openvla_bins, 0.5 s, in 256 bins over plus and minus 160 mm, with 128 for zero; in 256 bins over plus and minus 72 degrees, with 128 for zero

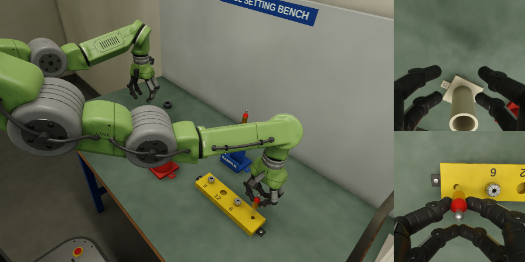R 188 195 741, -5 78 63, -71 -47 53, 12, tips 19 -14 146, 18 14 146, -18 4 143, -18 -6 143. L -219 -147 1049, -6 78 62, 93 26 -25, 43, tips 18 29 147, 18 -29 146, -18 -29 147, -18 29 146. Base. Camera 712, 5 -78 -62

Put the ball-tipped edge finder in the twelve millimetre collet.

76 58 122 128 128 128 0 128 128 128 128 128 128 128 128 128 128 128 128 128 128 128 128 128 128 86 128 128 128 128 128 128 128 128 128 128 128 128 128 128 128
